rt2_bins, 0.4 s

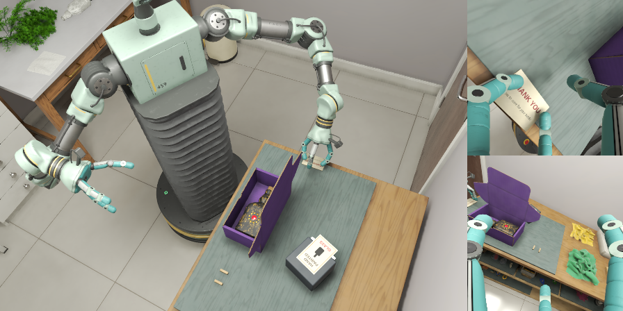R 431 -328 415, 71 60 -37, 59 -79 -15, 142, tips 0 -82 147, 71 41 147, -71 41 147. L 492 328 50, 30 -49 -82, 43 -70 57, 66, tips 0 41 147, 35 -20 147, -35 -20 147. Base. Camera 1070 -226 1314, -51 21 -83, 52 85 -10

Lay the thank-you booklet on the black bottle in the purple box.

0 128 128 128 128 128 128 0 128 128 128 128 128 128 128 128 128 124 135 130 128 128 126 98 128 134 128 133 124 128 123 125 128 128 128 128
